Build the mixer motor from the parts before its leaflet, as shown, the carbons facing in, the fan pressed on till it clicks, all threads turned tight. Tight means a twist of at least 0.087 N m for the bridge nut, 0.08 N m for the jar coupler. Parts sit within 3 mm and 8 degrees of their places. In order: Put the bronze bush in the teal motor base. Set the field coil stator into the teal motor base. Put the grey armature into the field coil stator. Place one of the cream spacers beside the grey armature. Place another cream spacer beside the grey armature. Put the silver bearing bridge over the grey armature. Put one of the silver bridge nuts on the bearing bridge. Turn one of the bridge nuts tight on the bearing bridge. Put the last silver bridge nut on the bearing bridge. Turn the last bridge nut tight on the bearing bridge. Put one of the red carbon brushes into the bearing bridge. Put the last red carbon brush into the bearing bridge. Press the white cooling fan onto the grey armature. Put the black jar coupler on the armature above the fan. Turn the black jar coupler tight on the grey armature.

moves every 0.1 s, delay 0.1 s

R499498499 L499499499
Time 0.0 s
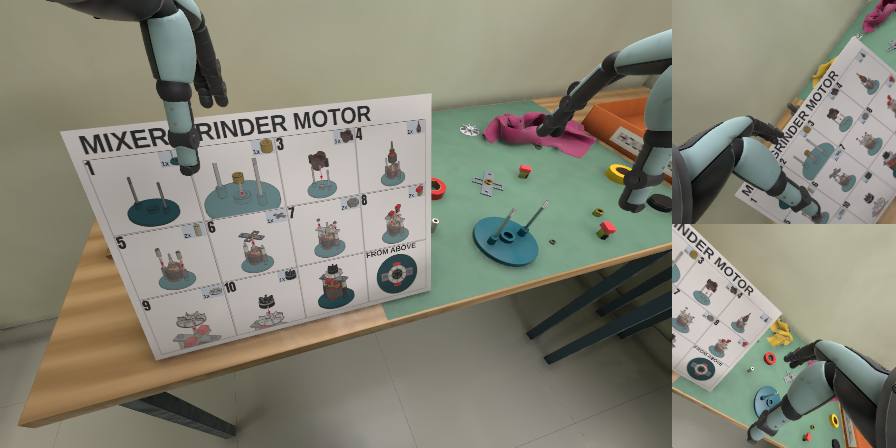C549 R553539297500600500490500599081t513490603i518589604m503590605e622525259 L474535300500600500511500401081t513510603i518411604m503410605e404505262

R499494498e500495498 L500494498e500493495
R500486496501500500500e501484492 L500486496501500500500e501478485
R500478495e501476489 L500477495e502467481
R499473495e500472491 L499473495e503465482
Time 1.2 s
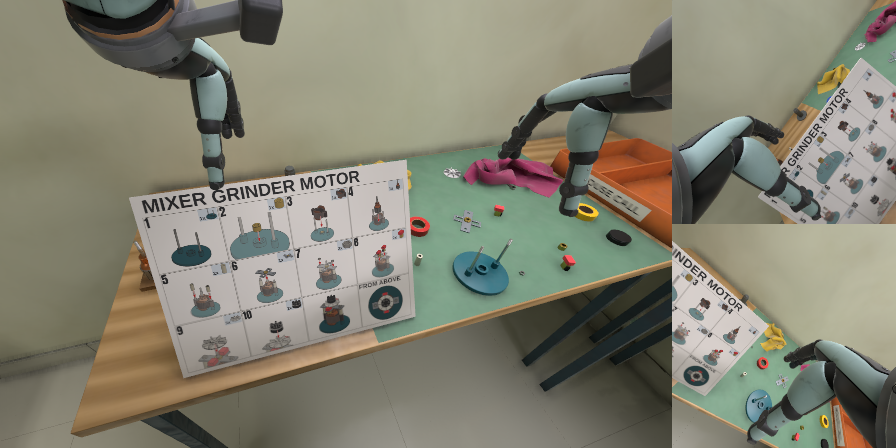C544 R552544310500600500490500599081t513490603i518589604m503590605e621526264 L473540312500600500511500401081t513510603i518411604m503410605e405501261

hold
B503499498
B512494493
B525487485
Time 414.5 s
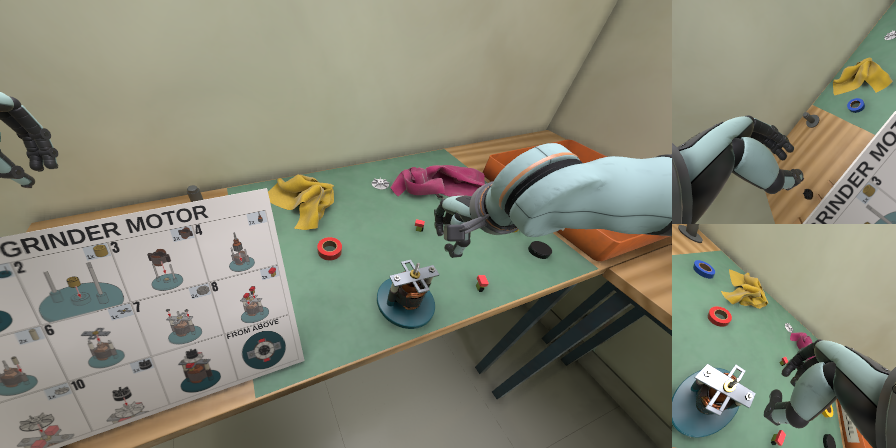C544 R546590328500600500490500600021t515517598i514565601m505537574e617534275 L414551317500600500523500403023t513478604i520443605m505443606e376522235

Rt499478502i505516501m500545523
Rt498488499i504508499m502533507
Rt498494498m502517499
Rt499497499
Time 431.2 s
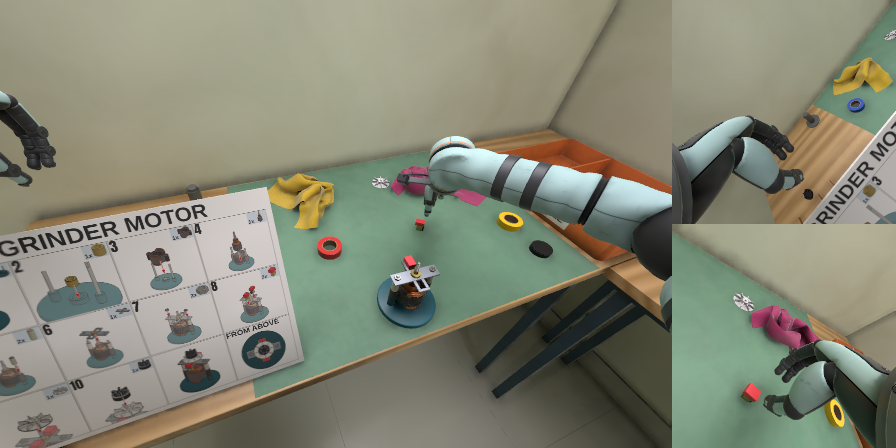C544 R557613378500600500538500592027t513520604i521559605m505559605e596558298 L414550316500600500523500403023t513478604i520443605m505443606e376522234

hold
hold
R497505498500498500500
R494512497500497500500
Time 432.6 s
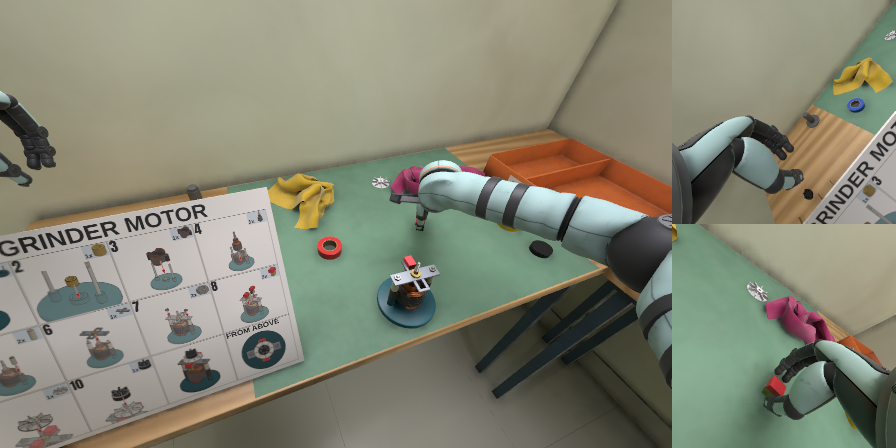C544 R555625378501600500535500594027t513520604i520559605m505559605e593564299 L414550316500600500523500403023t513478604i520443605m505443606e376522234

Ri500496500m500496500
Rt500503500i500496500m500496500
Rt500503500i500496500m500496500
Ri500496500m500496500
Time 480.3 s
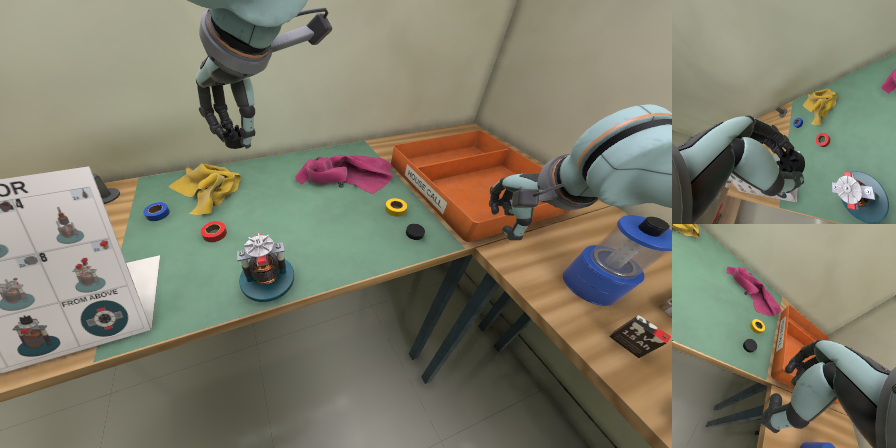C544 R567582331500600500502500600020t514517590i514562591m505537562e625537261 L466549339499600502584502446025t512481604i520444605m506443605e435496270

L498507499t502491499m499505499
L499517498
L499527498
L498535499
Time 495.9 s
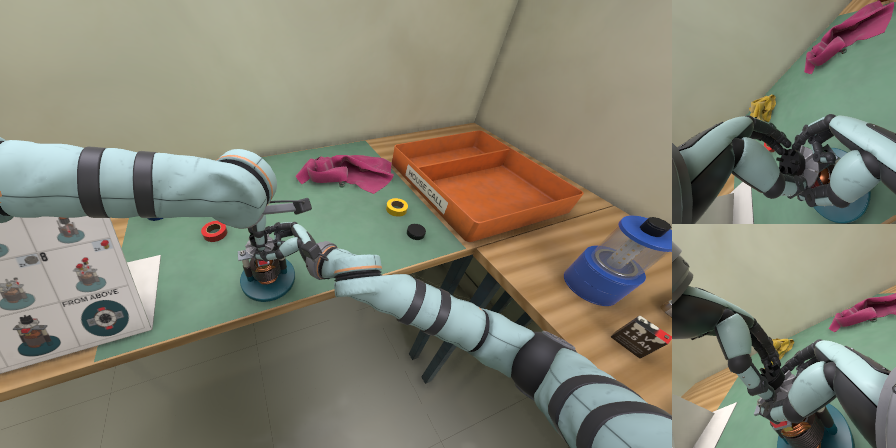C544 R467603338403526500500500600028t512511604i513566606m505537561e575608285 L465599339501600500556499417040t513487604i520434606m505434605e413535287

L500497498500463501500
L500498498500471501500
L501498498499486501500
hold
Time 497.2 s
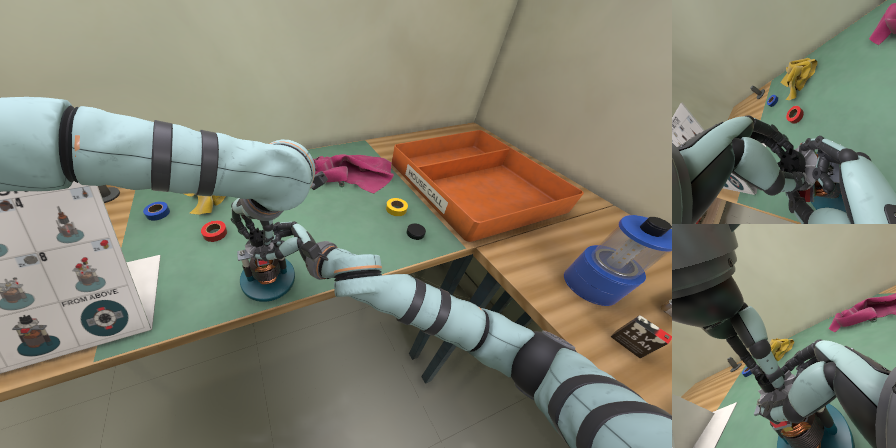C544 R467603338403526500500500600028t512511604i513566606m505537561e575608285 L465599339500600500584500446028t513484604i520443605m505443606e425529289

Lt500498500i499500500m500501499
Lt500493500i499501500m500503499
Lt500491498i499502499m500504498
Lt500494499m500504499
L500498499500501500500t500493499i500504499m500505499
L500498499500513500500
L500499499500527500500
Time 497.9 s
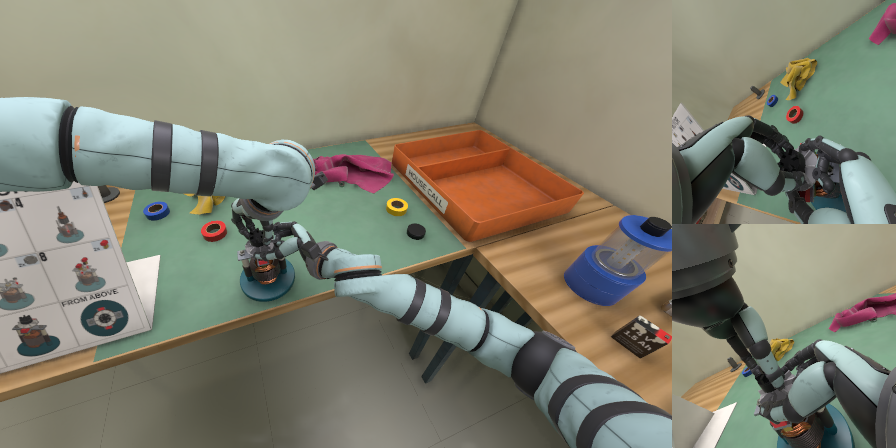C544 R467603338403526500500500600028t512511604i513566606m505537561e575608285 L465599339500600500582500443026t513481604i520443605m506443606e423530289

L499499498500536500500
L499499498500540500500m500506498
L500499499500542499500t500492498i499504499
L500499499500545499500t500490498
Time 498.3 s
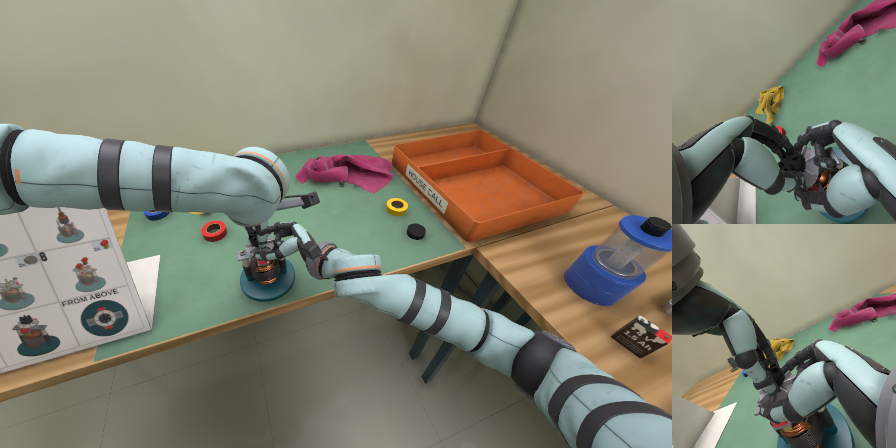C544 R467603338403526500500500600028t512511604i513566606m505537561e575608285 L465599338499600500547500412025t513481605i520443605m506444606e411536286

L500499499500548499500m499506498
L500499498500549499500t500491498
L500499498500551499500
L500499499500552499500
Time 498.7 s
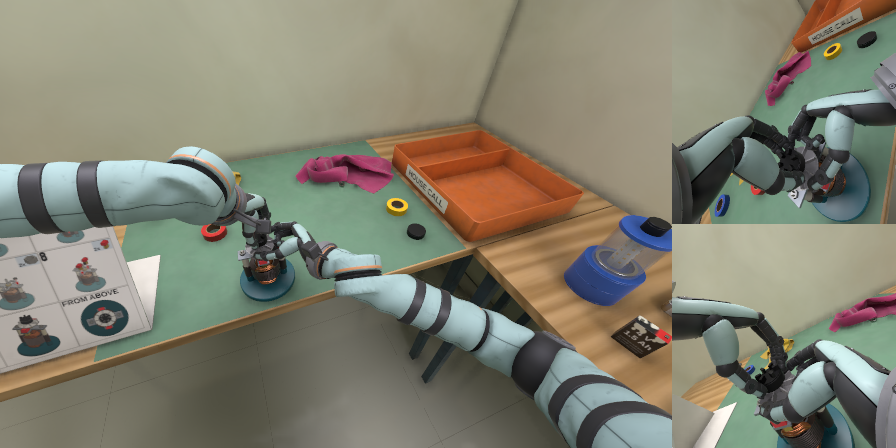C544 R467603338403526500500500600028t512511604i513566606m505537561e575608285 L465599338499600500467499406025t513481604i520443605m505443606e394546277

L500499499500551499500
L500499499500550499500
L500499499499548499500
L500498499499547499500
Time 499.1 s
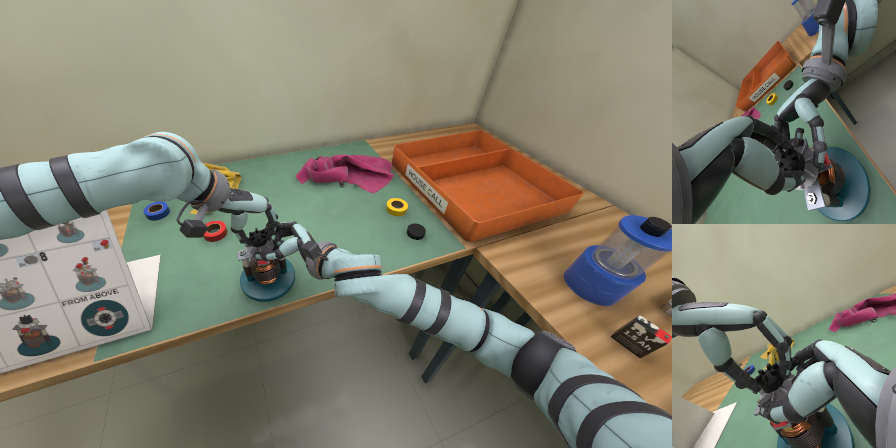C544 R467603338404526500500500600028t512511604i513566606m505537561e575608285 L465599338499600501415499448025t514481604i520443605m505444606e393552277

L500498499499545499500
L500498498499542499500
L501498498500539500500
L501498499500534500500t498492498i500505499
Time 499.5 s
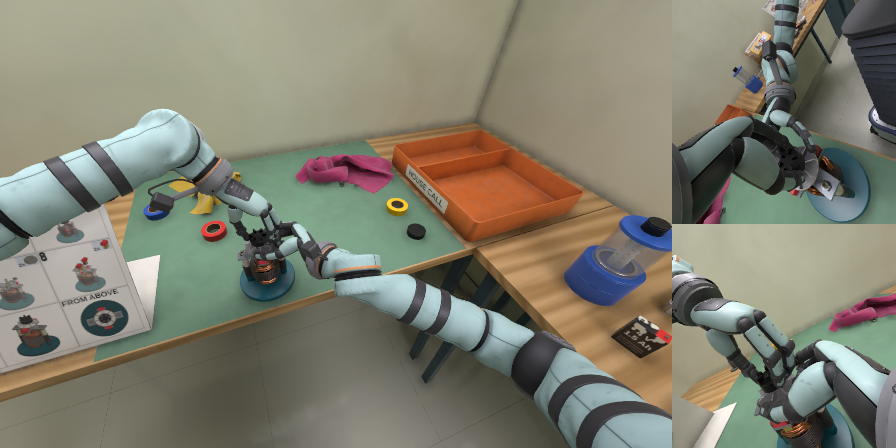C544 R467603338403526500500500600028t512511604i513566606m505537561e575608285 L465599338500600500402500521025t513480604i520443605m505443606e405559285

L500498498500521500500
hold
L500498499499501501500t499493499i499503500
Lt499494499i499502500m500505498
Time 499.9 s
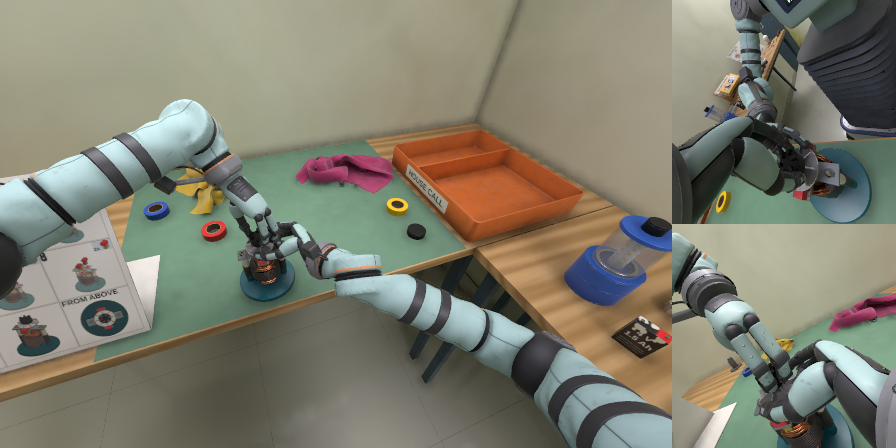C544 R467603338403526500500500600028t512511604i513566606m505537561e575608285 L465599338500600501411500545025t512481604i520444605m505444606e411559288

L501498499500500500500
Lt500495499m500504498
Lt500498500i500501500m500501500
Lt500501500i500499500m500499500
Lm500499500
Lt500502500i500498500m500498500
Lt500502500i500497500m500497500
Lt500505500i500494500m500494500
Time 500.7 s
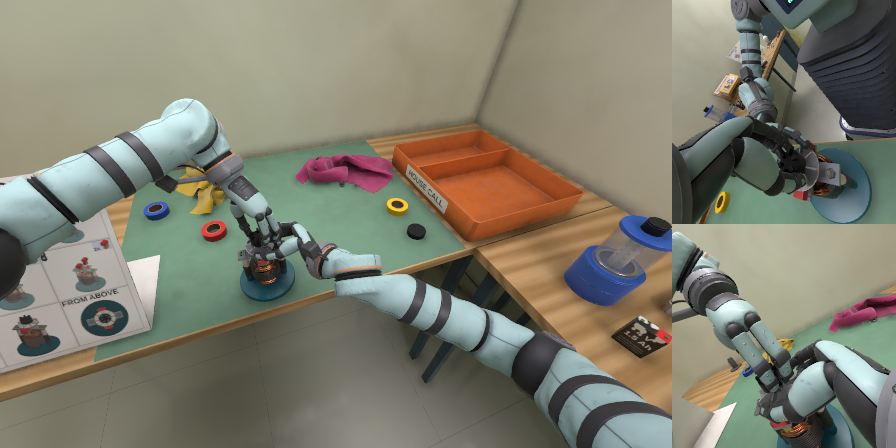C544 R467603338403526500500500600028t512511604i513566606m505537561e575608285 L465599338500600500411500546029t513483605i520442605m505442606e411559288

Lt500505500i500493500m500493500
Lt500503500
Lt500501500
L500499498500498500500t500499500
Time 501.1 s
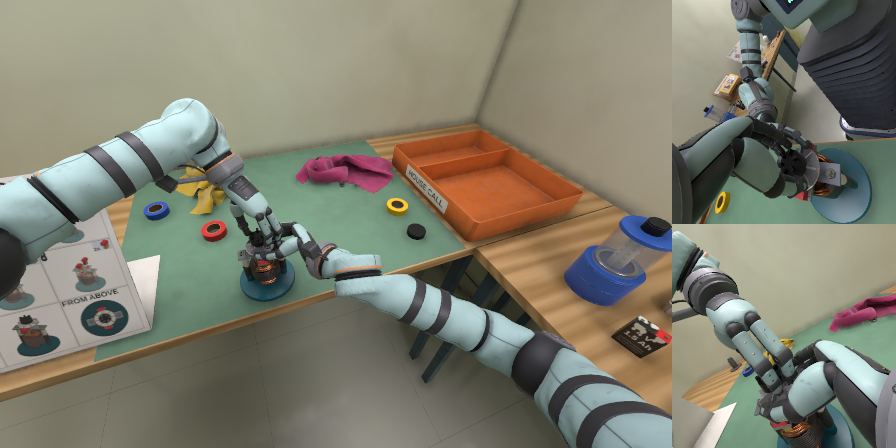C544 R467603338403526500500500600028t512511604i513566606m505537561e575608285 L465599338500600500411500546040t512488605i520435606m505435606e411559288

L500499498500487500500
L499498499500473500500e478498489
L499498499500464500500
L499499499500460500500
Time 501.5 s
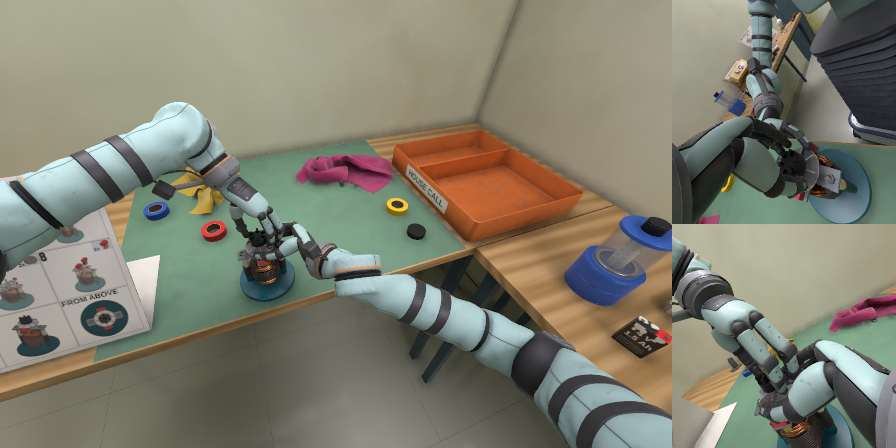C544 R467603338403526500500500600028t512511604i513566606m505537561e575608285 L465599338500600500403500526040t512487605i520435606m505434606e405559285

L500499499501457500500
L500498499501455500500
L500497499500452499500
L500498499500450499500
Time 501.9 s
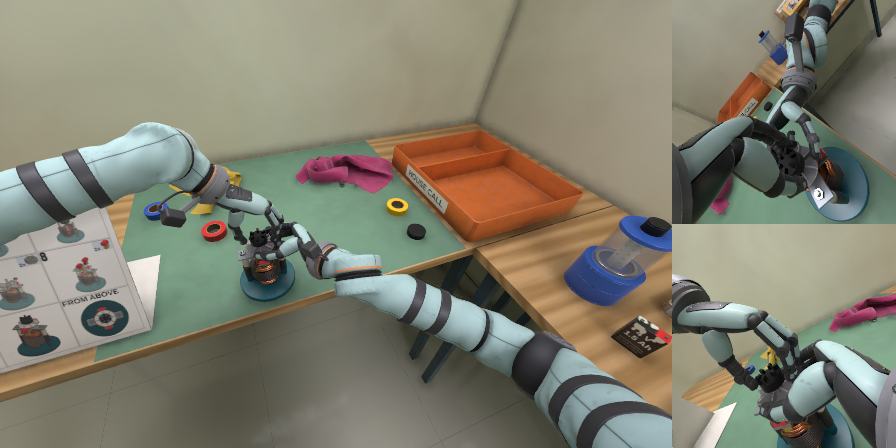C544 R467603338403526500500500600028t512511604i513566606m505537561e575608285 L465599338499600500412499453040t512487605i520435606m505434606e393551277

L500498500501450500500
L500499500501449500500
L500499500501449500500m500499500
L500498500500449500500
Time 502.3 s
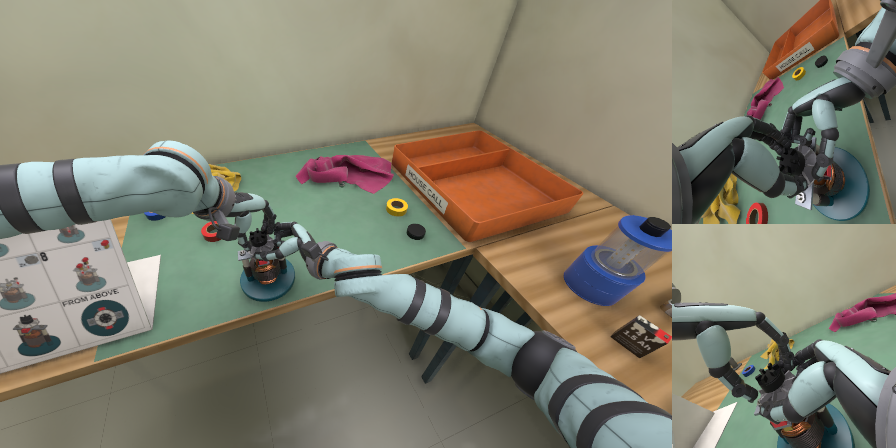C544 R467603338403526500500500600028t512511604i513567606m505537561e575608286 L465599338500600499470500405040t512487605i520435605m505435605e396543278

L500498500500451500500
L500498500500453501500i500498500
L500498499500455502500
L500498498500457502500
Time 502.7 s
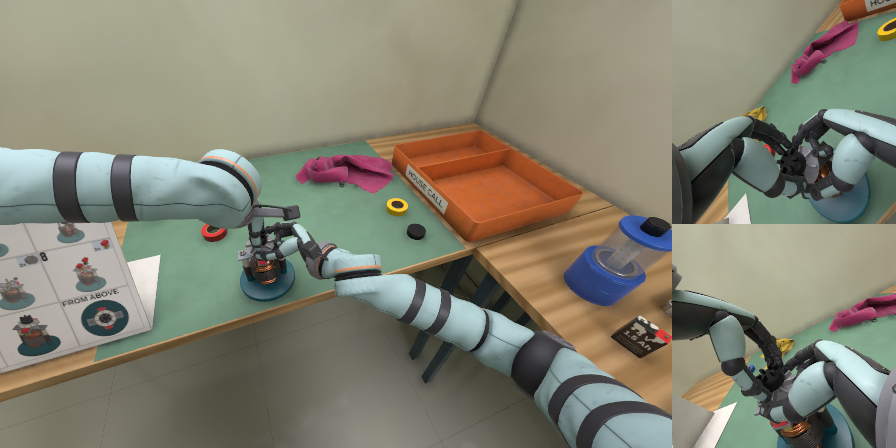C544 R467603338403526500500500600028t512511604i513566606m505537561e575608285 L465599339501600500533499406040t512487605i520435605m505434605e407537284

L500498498500461501500
L500498499500466501500
L501498499500478501500
hold
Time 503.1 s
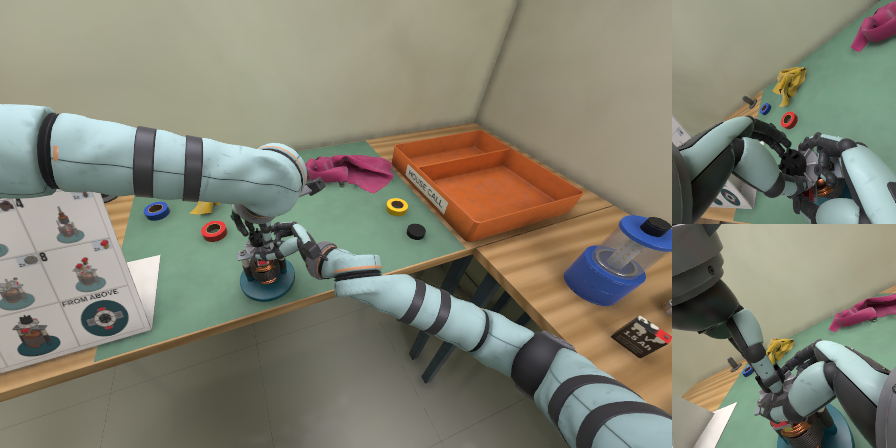C544 R467603338403526500500500600028t512511604i513566606m505537561e575608285 L465599339500600501581500441040t512487605i520434605m505434605e423530289

hold
hold
hold
hold
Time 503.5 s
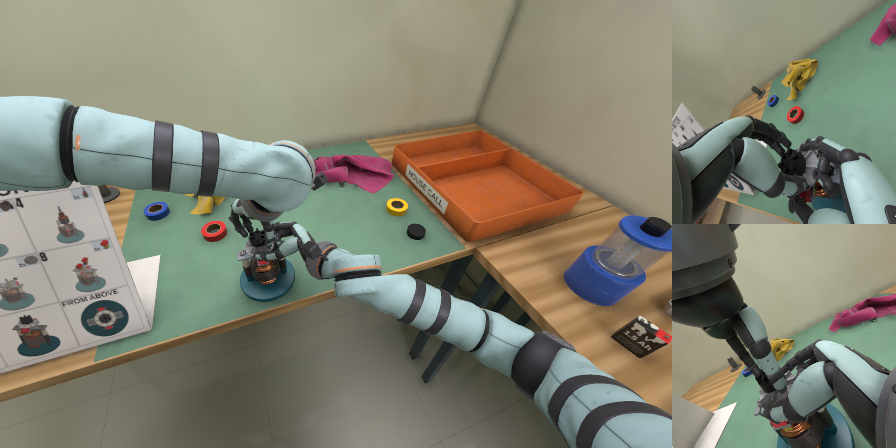C544 R467603338403526500500500600028t512511604i513566606m505537561e575608285 L465599339500600501585500447040t512487605i520434605m505434605e425529289

hold
L500499498
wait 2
Lt500497500i500502500m500503500
Lt500495500i500505500m500505500
Lt500495500i500505500m500505500
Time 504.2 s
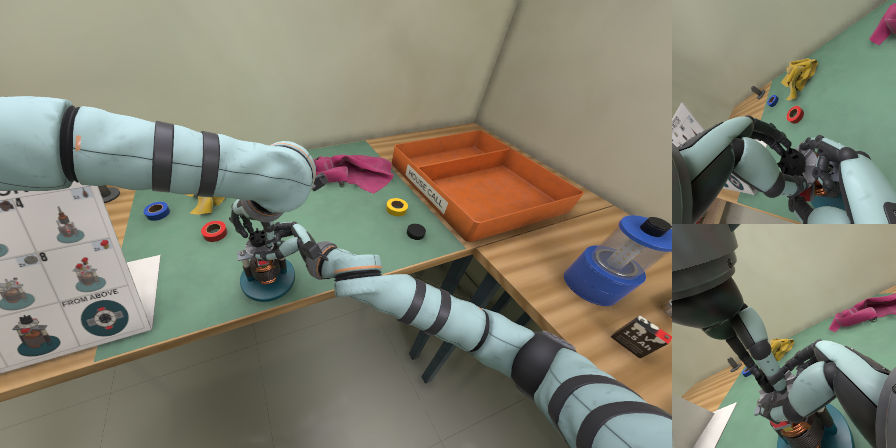C544 R467603338403526500500500600028t512511604i513566606m505537561e575608285 L465599338500600501584500446040t512486605i520434605m505435605e425529289

Lt500495500i500505500m500505500
Lt500496500i500505500m500505500
Lt500501500i500505500m500505500
Lt500501500i500505500m500506500
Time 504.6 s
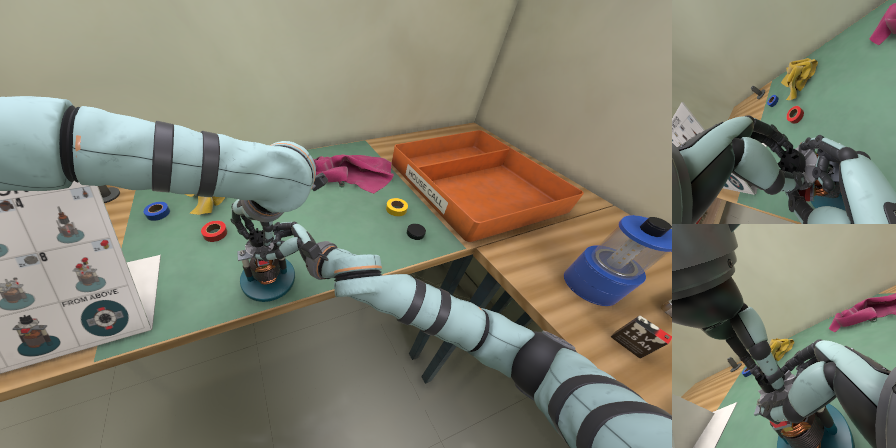C544 R467603338403526500500500600028t512511604i513566606m505537561e575608285 L465599338500600501584500446028t513482605i520441605m505441605e425529289

Lt500497499i500501499m500501499
Lt501491498i499502499m500502498
Lt501487497i499503499m500503498
L501498499500501500500t501489498i499504499
L500498499500513500500m500504499
L500498499500527500500
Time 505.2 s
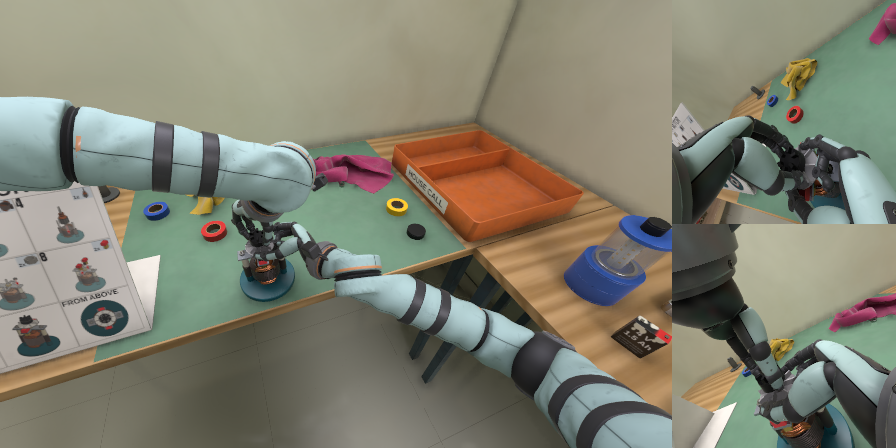C544 R467603338403526500500500600027t513511604i513566606m505537561e575608285 L465599338500600500582500443025t512480604i520442605m505442605e423530289

L499498499500536500500t501492498i500505499
L499498499500540499500m500505498
L500499499500542499500
L501499499500545500500
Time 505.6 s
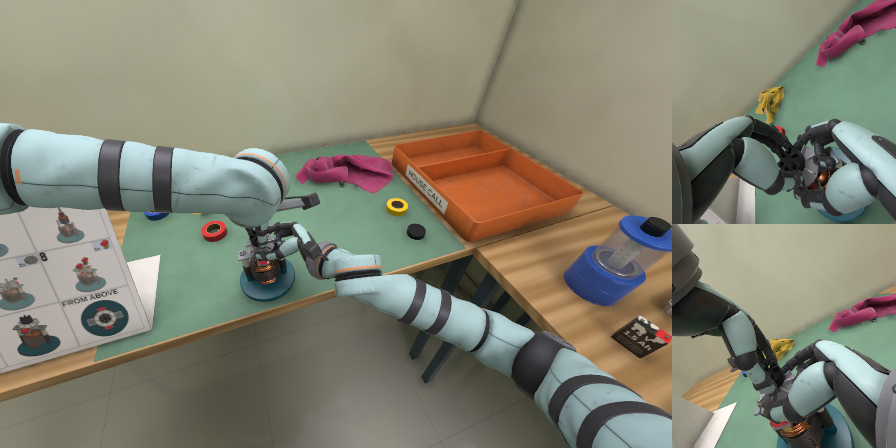C544 R467603338403526500500500600027t513511604i513566606m505537561e575608285 L465599338500600500540500408025t513480604i520442605m505443605e407538284

L501498499500548500500e467517483
L500498499500549499500
L500499498500551499500
L501499498500552500500
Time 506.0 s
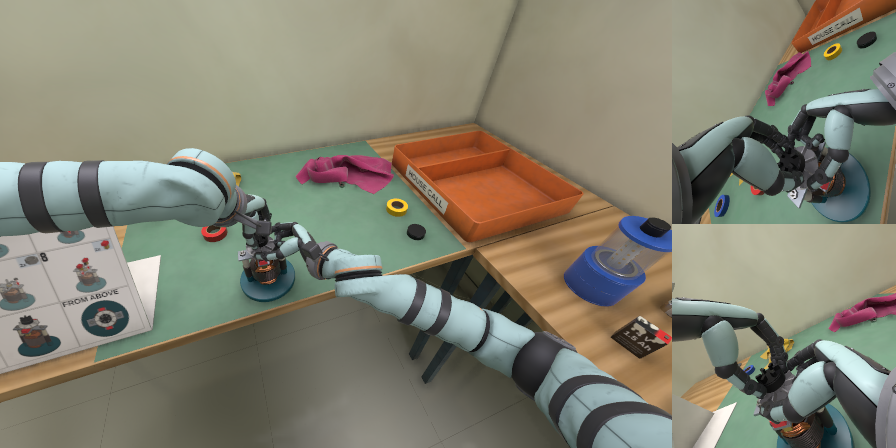C544 R467604338403526500500500600027t513511604i513566606m505537560e575608285 L465599338500600500467499406025t512480604i520443605m505443605e394545277

L501498499500551500500
L501498499500550499500
L501498498500549499500
L501498498500548500500
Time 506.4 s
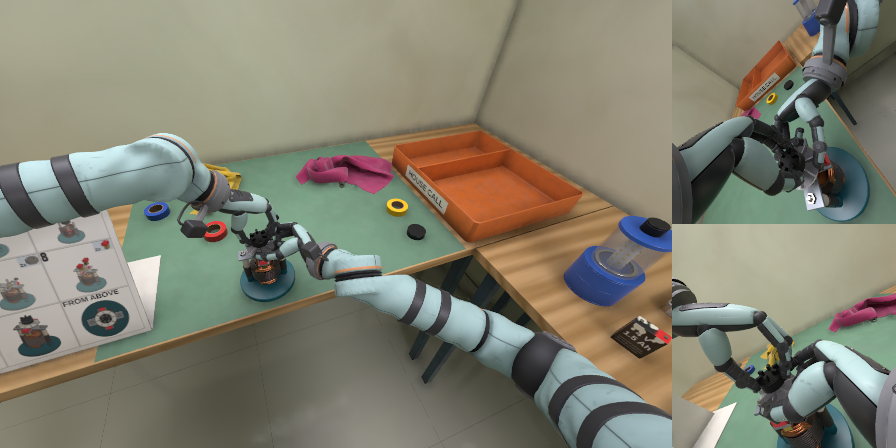C544 R467604338404526500500500600027t513511604i513566606m505537560e575608285 L465599338500600500411500455025t512480604i520443605m505443605e394553278

L501498498500546500500
L501498498500542499500
L501498497500539500500
L501498497500535501500
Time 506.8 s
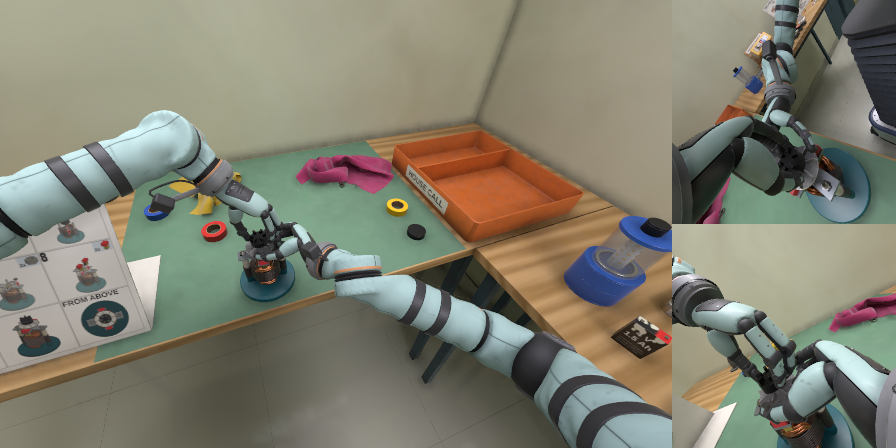C544 R467604338404526500500500600027t512511604i513566606m505537560e575608285 L465599338501600500402501521025t512480604i520443605m505443605e406559285

L501497498500521501500
L501497498501507501500
hold
L500498498500500501500
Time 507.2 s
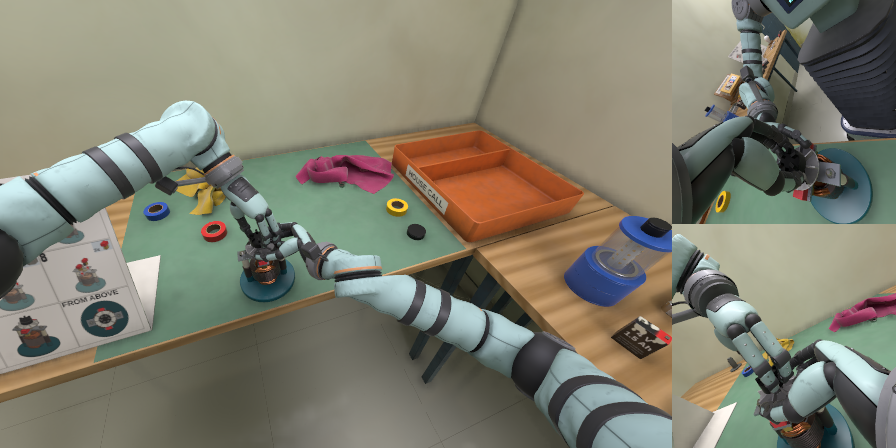C544 R467604338403526500500500600027t512511604i513566606m505537560e575608285 L465599338501600500411501545025t513481604i520443605m505443605e410559288

hold
hold
Lt501492499i499503500m500502500
Lt500497500i500501500m500501500
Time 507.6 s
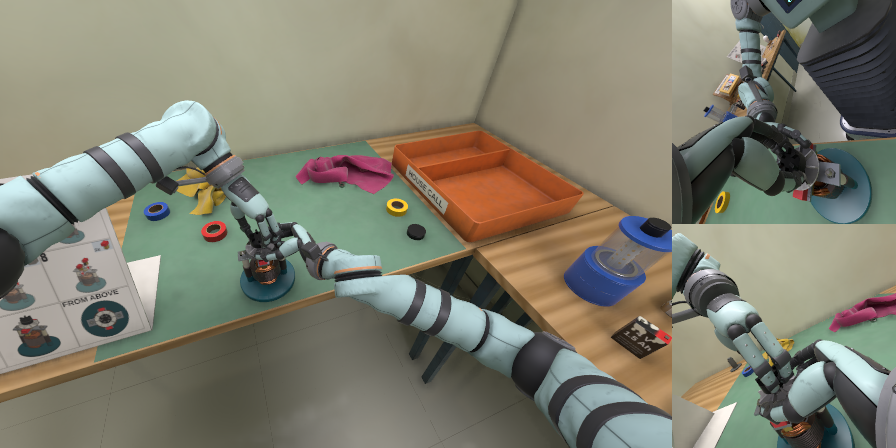C544 R467604338403526500500500600027t512511604i513566606m505537561e575608285 L465599338500600500411500545026t513481604i520443605m505443605e411559288

Lt500501500i500499500m500499500
hold
Lt500501500i500498500m500498500
L500498498t500502500i500497500m500497500
Lt500505500i500493500m500493500
Lt500505500
Lt500503500m500495500
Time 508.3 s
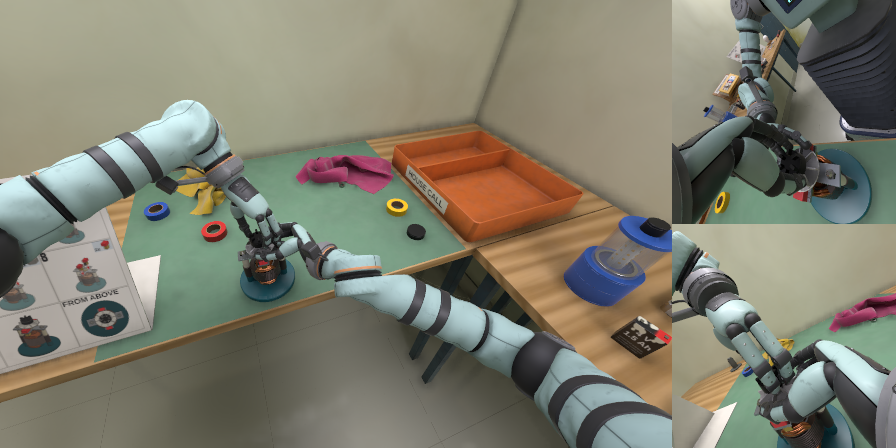C544 R467604338403526500500500600027t512511604i513566606m505537561e575608285 L465599338500600500411500545033t513485604i520439605m505439605e411558288

Lt500501500
L500499499500499500500t500499500
L500499499500487500500
L500498499500473500500
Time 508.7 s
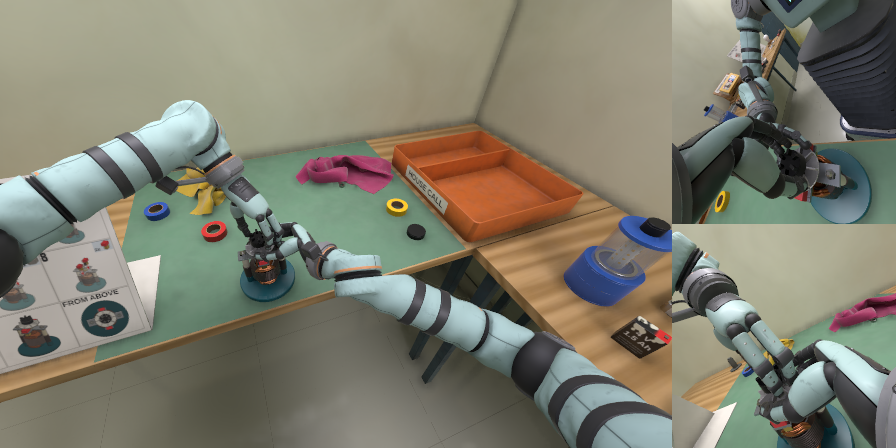C544 R467604338403526500500500600027t512511604i513566606m505537561e575608285 L465599338500600500409500542040t513488604i520435605m505434605e410559288

L500498498500464500500
L500498499500460500500e472492483
L500499499500457500500
L500499499501454500500
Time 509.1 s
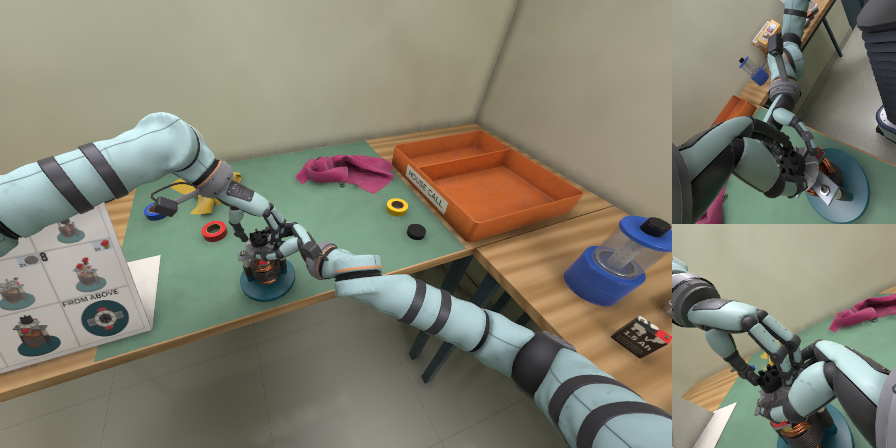C544 R467603338403526500500500600027t513511604i513566606m505537561e575608285 L465599338499600499402499479040t513487604i520435605m505434605e397555280

L500498500501452499500
L500498499501451499500i500499500
L500498499501450500500
L500498500500448500500
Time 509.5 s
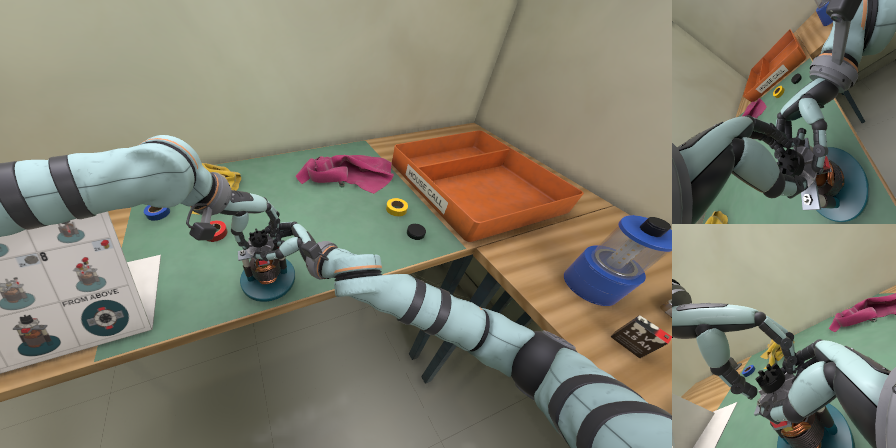C544 R467603338403526500500500600028t513511604i513567606m505537561e575608286 L465599338499600500443499418040t513487604i520435605m506435605e393544276

L500498500500448499500
L500498500501449500500
L500498500501451501500
L501498499500453501500
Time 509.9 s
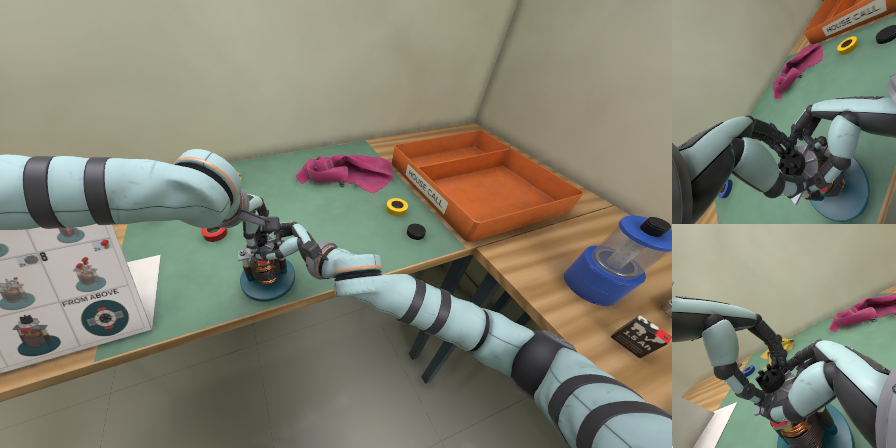C544 R467603338403526500500500600028t512511604i513566606m505537561e575608286 L465599338501600500517500401039t512487604i520436605m505435605e403537282

L500499499500455501500i499498500
L500499499500458501500
L500498499500461501500
L500498498499465501500
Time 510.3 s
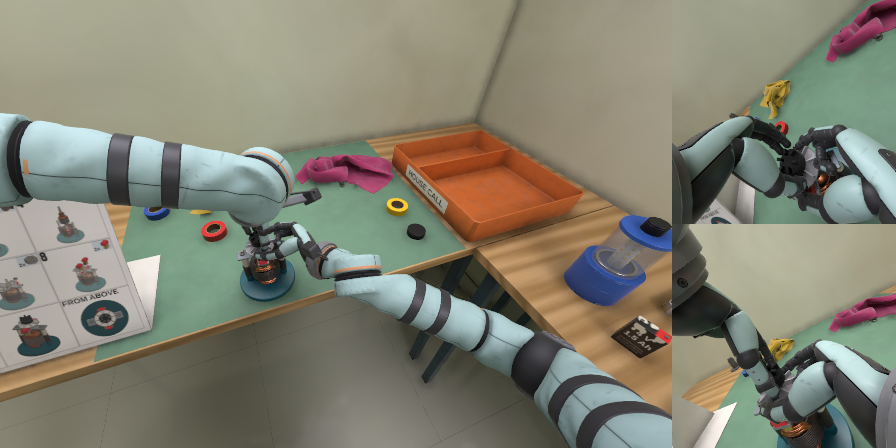C544 R467603338403526500500500600027t512511604i513566606m505537561e575608285 L465599338501600501568500426040t512487604i519434605m505434605e416532287

L501498498499479501500i501500500
L501498499500493501500
hold
hold
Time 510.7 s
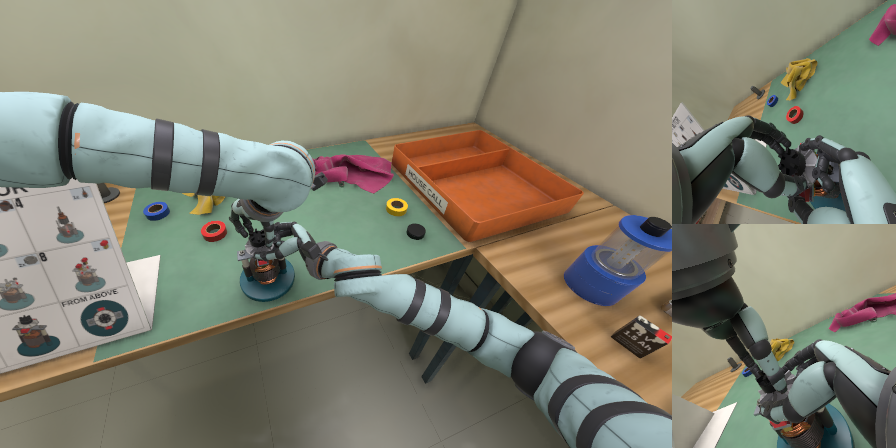C544 R467603338403526500500500600027t512511604i513566606m505537561e575608285 L465599338500600501584500446040t512487604i520434605m505434605e426528289

Lt500498500i500502500m500502500
Lt500495500i500505500m500505500
hold
Lt500495500i500505500m500505500
Lt500496500i500505500m500505500
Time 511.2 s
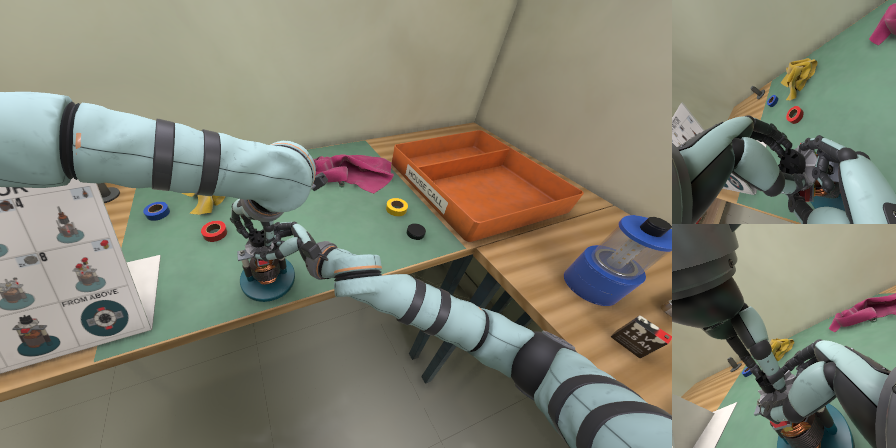C544 R467603338403526500500500600027t512511604i513566606m505537561e575608285 L465599338500600501584500446033t512483604i520438605m505438605e426528289

Lt500496500m500505500
Lt500501500i500505500m500505500
Lt500499500i499500500m500501500
Lt501495499i499501500m500502499
Lt501490498i499502499m500503498
L500498498500501500500t501489498i500504499m500504498
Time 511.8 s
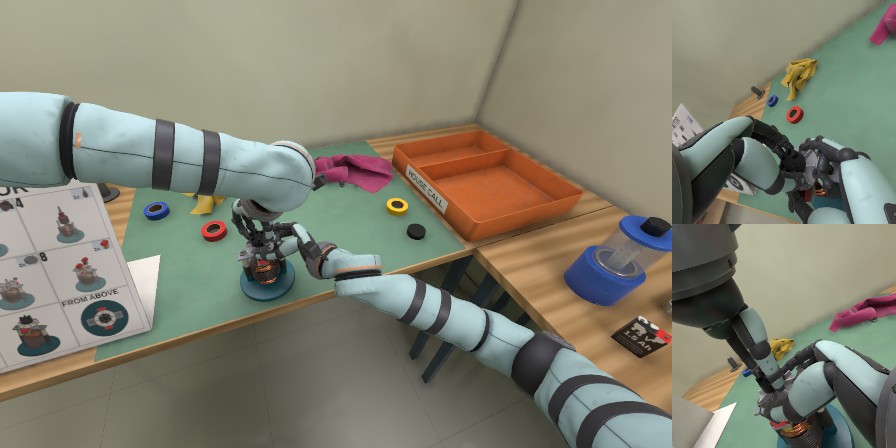C544 R467603338403526500500500600027t512511604i513566606m505537561e575608285 L465599338500600500584500446027t513481605i520442605m505442605e426528289

L500498499500513500500i500505499m500505499
L500498499500527500500m500505499
L499498499500535500500
L499499499500539499500
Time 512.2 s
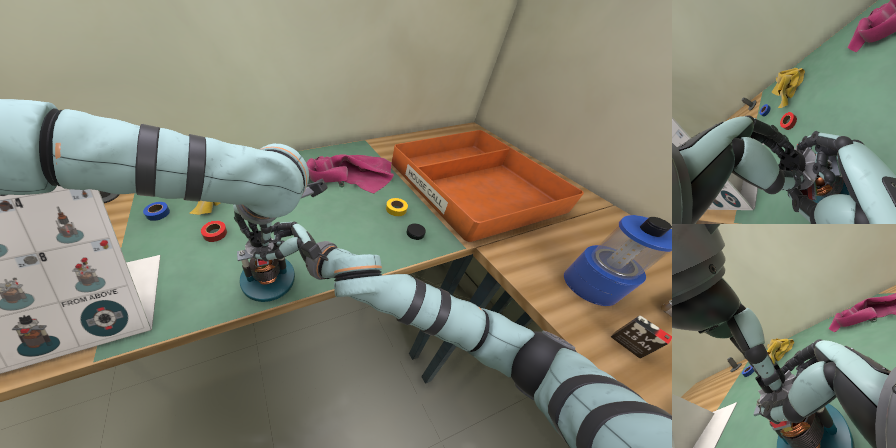C544 R467603338403526500500500600027t512511604i513566606m505537561e575608285 L465599338500600500571500430025t513480604i520442605m505442605e420530288

L500499499500543499500
L500499499500546500500
L500499499500548500500
L500499498499549499500e471515483
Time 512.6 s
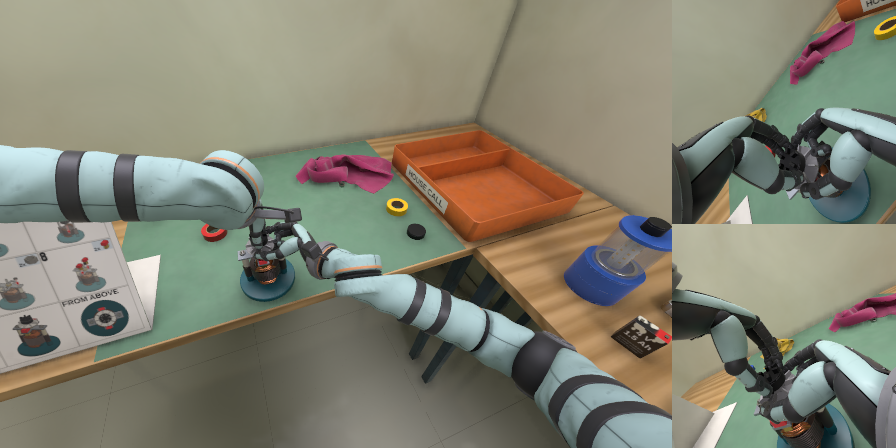C544 R467603338403526500500500600027t512511604i513566606m505537561e575608285 L465599338499600500505500400025t513480604i520443605m506442605e399541280

L501499498499550499500
L501499498500551499500
L501499499500551499500
L501499499499551499500
